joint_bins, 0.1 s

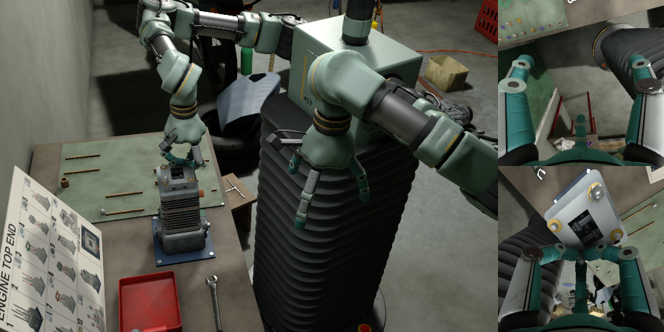R joints 104 24 -98 110 -110 101 -44, 437 -67 230, 0 0 -100, 12 -99 0, 9, tips 0 -12 132, 10 6 132, -11 6 132. L joints 126 62 -91 122 -109 135 -76, 339 302 386, 0 0 -100, 0 -100 0, 142, tips 0 82 147, 71 -41 147, -71 -41 147. Torso joints 376. Base. Camera 790 778 971, -41 -66 -63, -86 51 3

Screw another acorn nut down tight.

125 128 132 128 124 133 170 0 128 128 128 128 128 128 128 128 128 128 128 128 128 128 128 128 255 128 128 128 128 128 128 128 128 128 128 128 128 128
